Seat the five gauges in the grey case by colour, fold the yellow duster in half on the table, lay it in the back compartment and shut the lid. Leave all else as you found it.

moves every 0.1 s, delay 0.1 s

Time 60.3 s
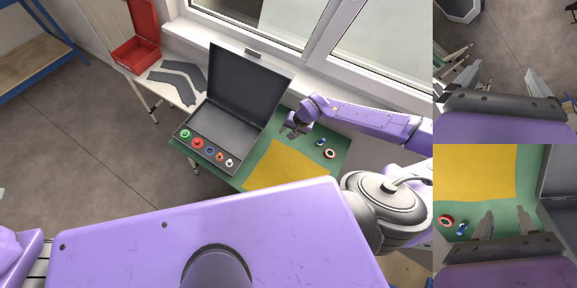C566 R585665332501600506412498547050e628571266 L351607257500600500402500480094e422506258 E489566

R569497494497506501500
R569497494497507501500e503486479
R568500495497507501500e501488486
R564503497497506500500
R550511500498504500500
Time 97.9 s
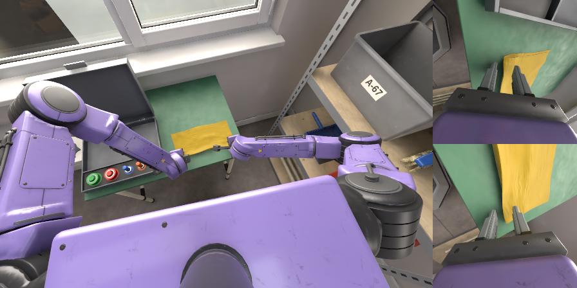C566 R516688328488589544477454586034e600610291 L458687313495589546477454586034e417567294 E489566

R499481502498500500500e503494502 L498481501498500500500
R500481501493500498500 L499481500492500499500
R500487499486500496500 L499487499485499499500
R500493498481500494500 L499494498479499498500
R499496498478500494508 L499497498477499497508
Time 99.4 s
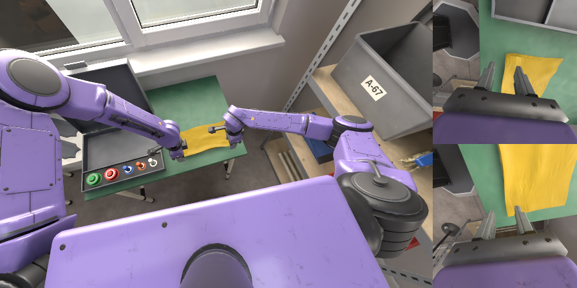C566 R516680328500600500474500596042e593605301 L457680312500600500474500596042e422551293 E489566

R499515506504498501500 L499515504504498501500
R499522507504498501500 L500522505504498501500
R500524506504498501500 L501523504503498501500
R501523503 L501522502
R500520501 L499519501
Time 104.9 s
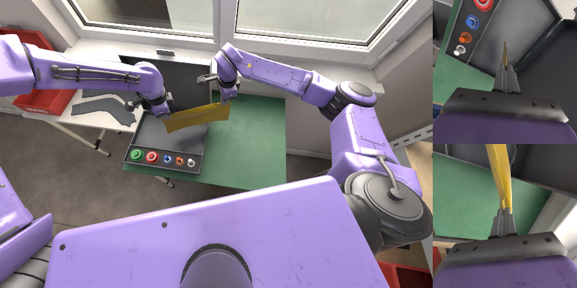C566 R507640356497599510471490595002e584588314 L450640339497600510471490595003e410534282 E489566

hold
hold
hold
hold
hold
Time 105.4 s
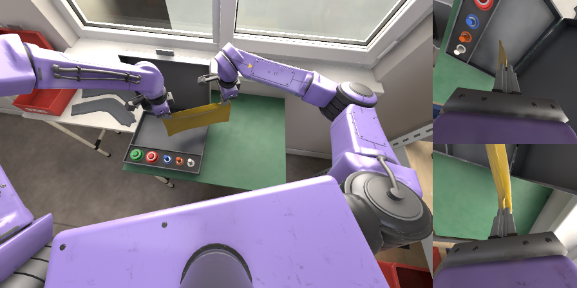C566 R508640356497600509471490595002e584588314 L450640339497600509471490595003e410534282 E489566

hold
hold
B500500500
hold
R495499499501502500500 L495499503500502500500
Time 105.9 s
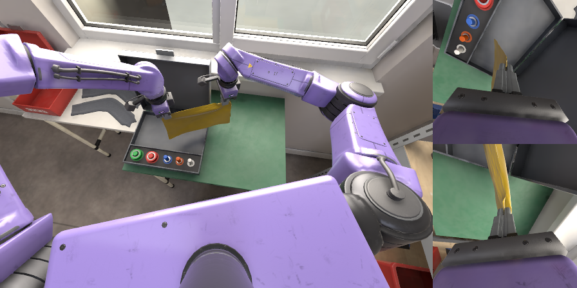C566 R507640356497600509471490595002e584588314 L450640339497600509471490595003e410534282 E489566

R486499498501505500500 L485499509501505500500
R472498496502510500500 L470498518502510500500
R459497495503515500500 L456498526504515500500
R449497493505519500500 L445497532505519501500
R445497492505521500500 L441497535505521501500
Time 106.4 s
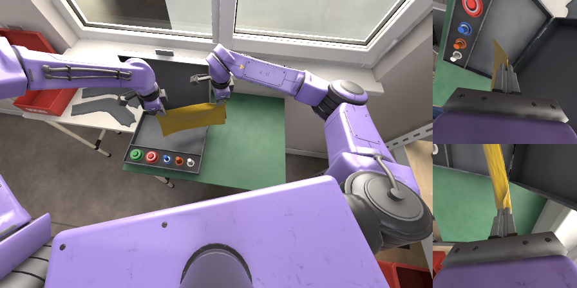C566 R497640355499599512484488598002e574588317 L439639346499599512483488598003e401538280 E489566

R446497494505521501500e449504506 L442497536505521501500
R451497498505521501500e449503503 L447498539505521501500
R461498509506518501500e456503500 L458499543507518501500
R475501526508511500500 L474501549508512500500
R489506538509505499500 L489507551509505500500
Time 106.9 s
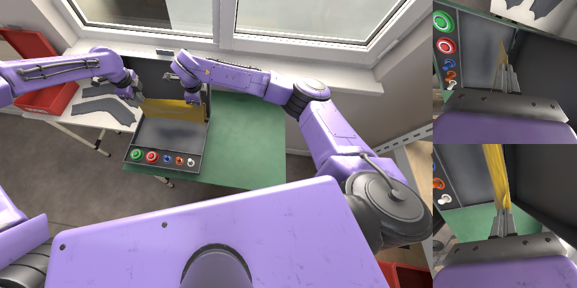C566 R477639355503598519513480597002e554589319 L417639362503598519513480597003e394550280 E489566

R500515541509501499500 L500515546509502499500
R505525529507500499500 L505525531508500500500
R503536506505499500500 L503534507506500500500e501520505
R499541484504499500500 L499540484504500500500
R496543466504499500500 L495542466504500499500
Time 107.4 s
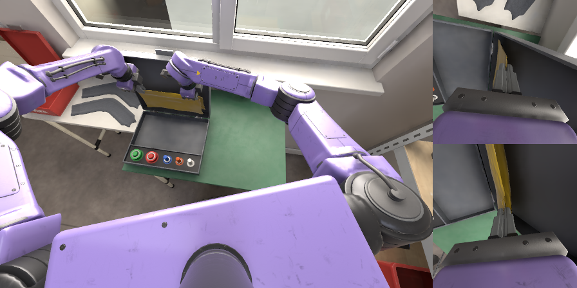C567 R475648366505596529515471594002e550593316 L416648375504596529515471594003e397560284 E489566

R494542459504500499500 L494541458504500499500
R494542455503500499500e502526488 L494541455504500499500
R494541455503500499500e499526487 L495541455503500499500
R494541455503500499500 L494541455503500499500e489500491
R494541456504500499500 L494540455503500500500e492501493
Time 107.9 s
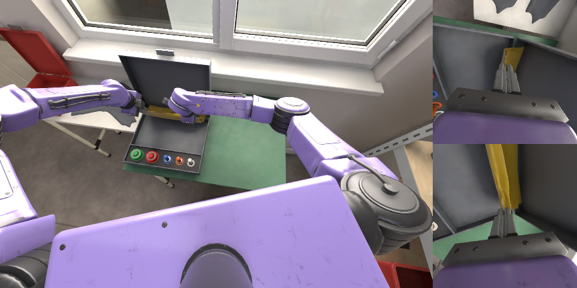C566 R473666349505594534515465593002e551605312 L413666358505594534515465593003e390559279 E489566

R494540456 L493540456503500500500
R494536459503500500500 L494536458503500500500
R495529464503500500500 L495530464
R496523469 L496523469502500499500
R496518473502500499500 L496518475503500499500
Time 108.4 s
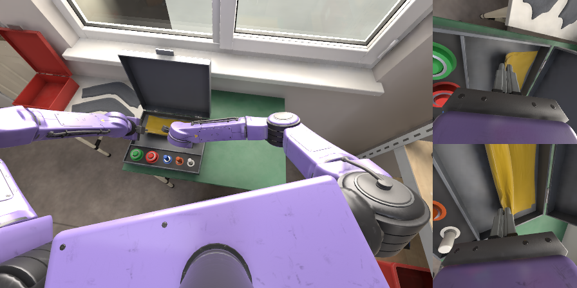C566 R470681331506592539514461591002e548612306 L411681340506592538514462591003e385563275 E489566

R497513480501500500511 L496513481502501500510
R498507491 L498506492
R501501502500500500516 L500500502501501500513
R502499508 L502498507
R502494508 L502494507
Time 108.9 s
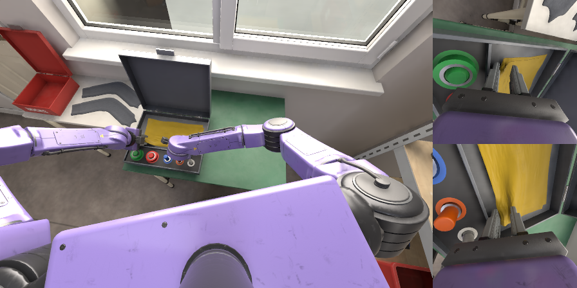C566 R469685326506591540514459590026e547614305 L410685336507591540515459590026e381567271 E489566

R501486505 L501486505
R500475502 L500475502
R500464500e504485511 L500464500
R500461499e504483511 L500461499
R500465499e503485510 L500465500e500471492
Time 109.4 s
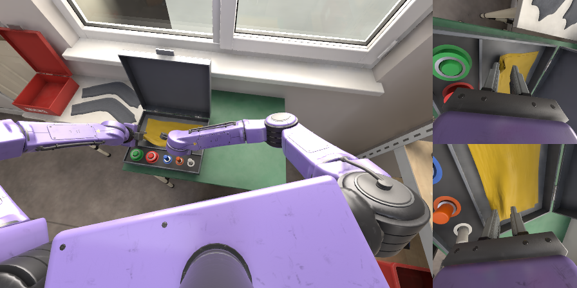C566 R470676327506591540514459590026e549609309 L410676337507591541515459590026e381558269 E489566

R501475500 L500476500e500481494
L500488500
R500495501
L500499500
hold
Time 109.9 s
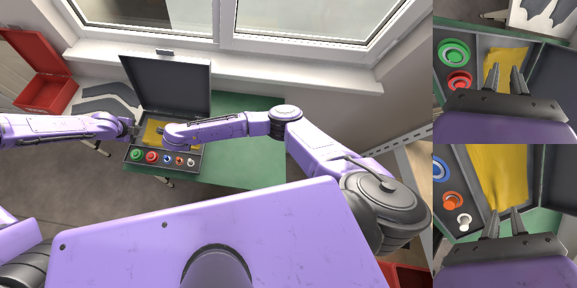C566 R470668327506591540514460590026e549606311 L410668337507591540515459590026e381553268 E489566

hold
R509491504 L503490504499495499500
R518481509 L506479509499491497514
R531469516 L511465515498485495500
R540461519 L515456518498481493508e510475500
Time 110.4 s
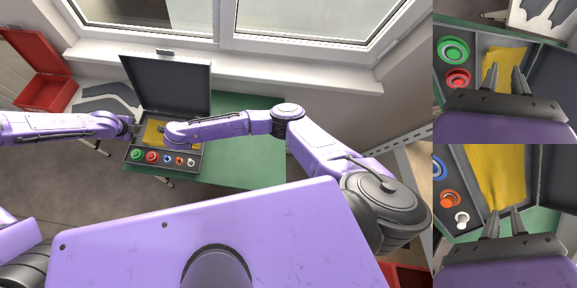C566 R473665329506591540514459590026e555603313 L411664339506591540508460591040e383549268 E489566

R546456522 L516450521497478492500e510474499
R547454522 L516449521497477492509e510476498
R547454523 L515449521497478492500
R547454523 L515449521497478492509
R547454524e544474496 L516449522497478492500
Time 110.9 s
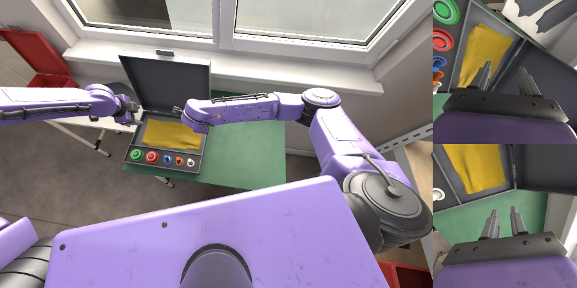C566 R492646338506591540514459590026e575591316 L417643347504592538474464590066e387538268 E489566

R547454523e544476492 L517449521497477492509
R547454523e543477489 L516449521498477492500
R547454523 L516448521498478491509
R546454523 L515449521498478491500
R545456522 L516450522497478491508e518487505
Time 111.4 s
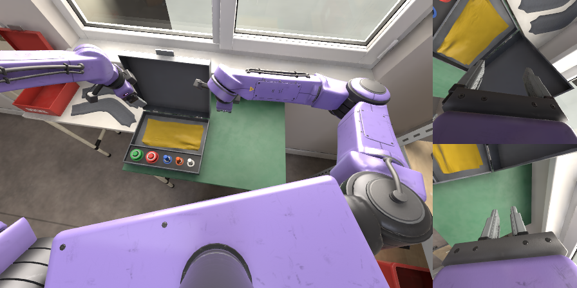C566 R512626348506591540514459590026e593581311 L424621357503593536442473577084e394530269 E489566

R538462519 L517453524497478492500e522489510
R530471514 L519458527497478492500e526493514
R517483508 L522467533497477492500e532498522
L525477538497477492500e536506528
L528485543497478492500
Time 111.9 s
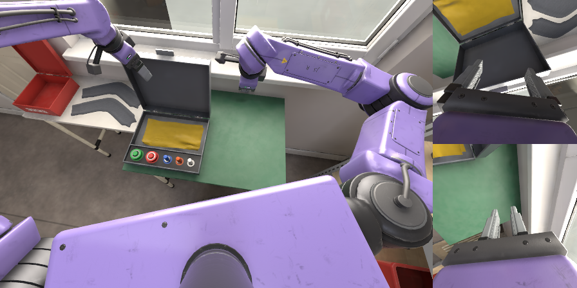C566 R526612355506591540514459590026e601575307 L433602370503595532415486550092e406528276 E489566

L530490545498478492500
L532491546498478492500
L533492543498478493500
L528497534499483494500
R500500500 L520504523500488496500
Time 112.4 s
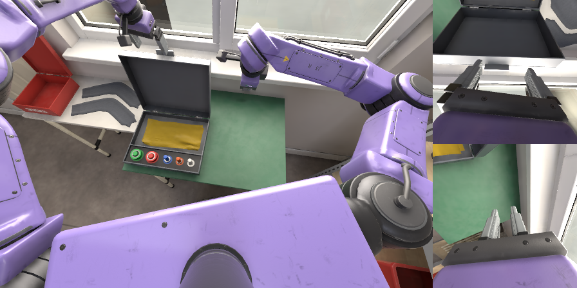C566 R526613355506591540514459590026e601575307 L446598387504596529403497523092e427540290 E489566

L509507512
L502506505
L499504501
L499502500500500500500
hold
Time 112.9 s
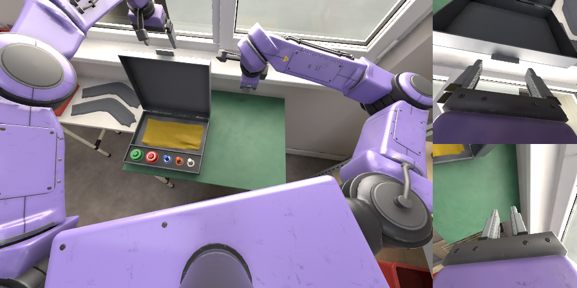C566 R526613355506591540514459590026e601575307 L449600391504596529401500516092e431545293 E489566

hold
hold
hold
hold
L500500500
L500505500
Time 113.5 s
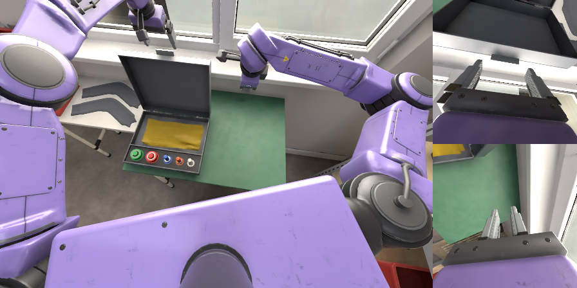C566 R526613355506591540514459590026e601575307 L449601391504596529401500516092e431545293 E489566

L500514499
L500521499
L499524499
L500520499
L500512500
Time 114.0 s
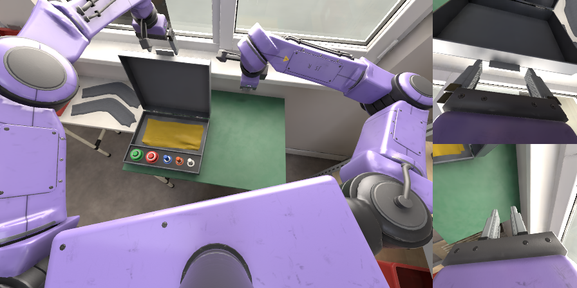C566 R526613355506591540514459590026e601575307 L449608391504596529401500516092e430547293 E489566

hold
L500500500
L500499499500500500472
hold
hold
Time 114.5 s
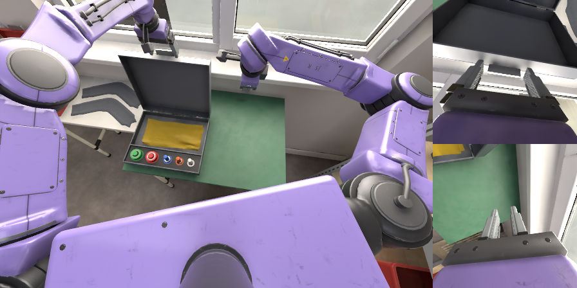C566 R526613355506591540514459590026e601575307 L449609391504596529401500516069e430547293 E489566

L500500500
hold
L500500500500500500493
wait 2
L498498487498500500500
L496497473495500500500
L492496453491500501500e474463480
L490497439488500502500e472463476
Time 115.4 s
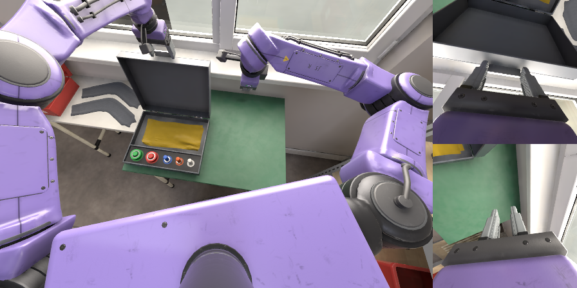C567 R526613355506591540514460590026e601575306 L448608384504596526401500516070e425540289 E489566

L489502430485500502500
L488506427484500503500
L488512428483500503504
L489516429483500503492
L489521431483501503500e482485480
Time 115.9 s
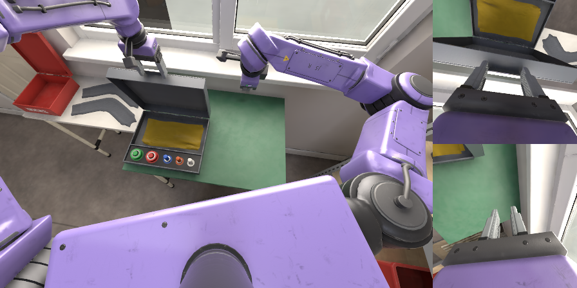C566 R526612355506591540514459590026e601575307 L443608352501600505401500516070e415525278 E489566

L489525432484500503500
L489530435484500503500
L490534437484500502500
L490539441485500503500
L491543444485500502500e492506501
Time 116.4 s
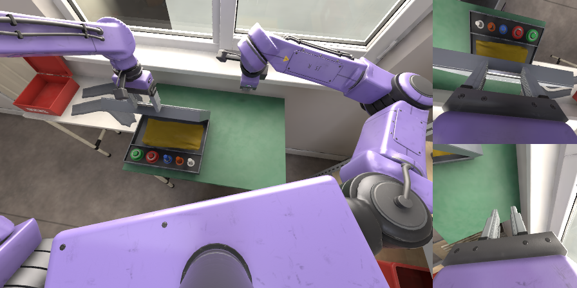C566 R526613355506591540514459590026e601575307 L439619327498599486401500516070e409521271 E489566

L491547448486500502500e493511507
L492550452488500502500e495515511
L493553457492500501500e496516512
L493555461e497518514
L494557466e499521517
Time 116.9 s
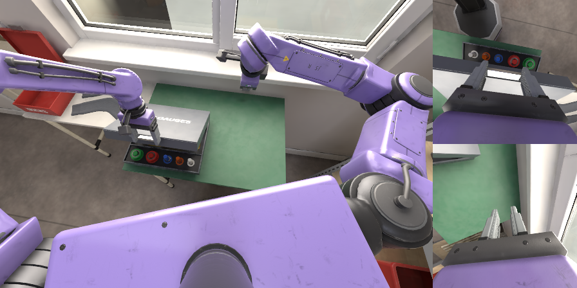C566 R526612355506591540514459590026e601575307 L436640306495596472401500516070e406526275 E489566

L495559470e501525520
L496560474e505531524
L496559479e507535525
L497551484e508533523
L498541489e506529518
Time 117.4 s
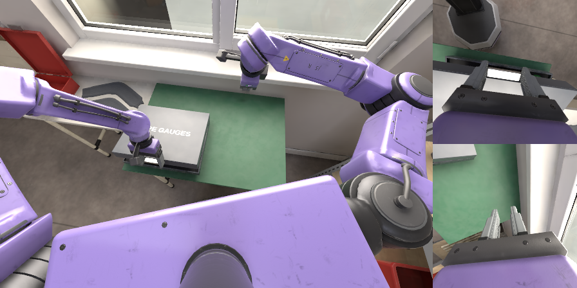C566 R526613355506591540514459590026e601575307 L434667295496596472401500516070e408538284 E489566

L499530493
L499523495499500500520
L499513497
L500506498
L500501500
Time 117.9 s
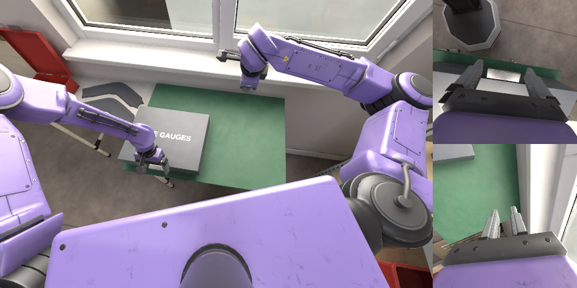C566 R526613355506591540514459590026e601575307 L433675293495596471401500516090e410545288 E489566

hold
hold
L500486500
L500471500
L500452500
L500443499e487459470
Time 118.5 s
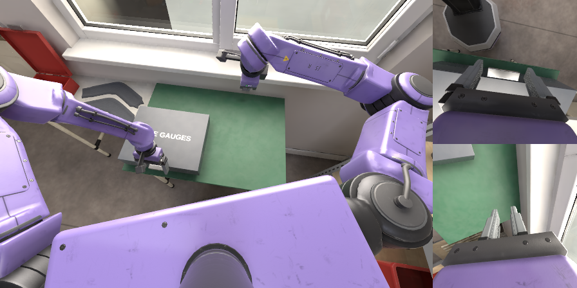C567 R526613355506591540514460590026e601575306 L433669293495596471401500516090e409538284 E489566

L500445499
L500455499
L500473499
hold
hold
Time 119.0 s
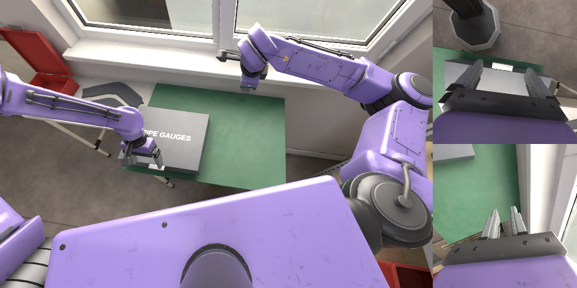C566 R526613355506591540514459590026e601575307 L433650293495596472401500516090e406527275 E489566

hold
hold
L500500500
hold
hold
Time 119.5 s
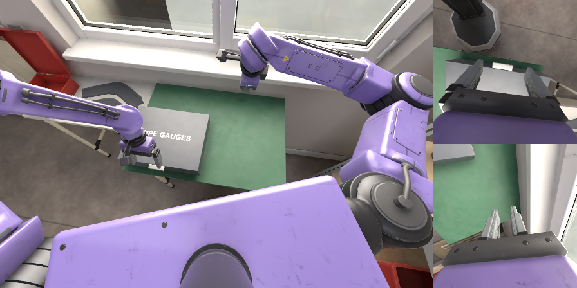C566 R526613355506591540514459590026e601575307 L433650293495596471401500516090e406527274 E489566

hold
hold
hold
hold
hold
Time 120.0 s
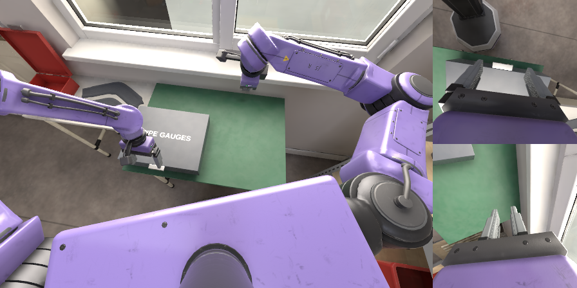C566 R526613355506591540514459590026e601575307 L433650293495596471401500516090e406527274 E489566

done
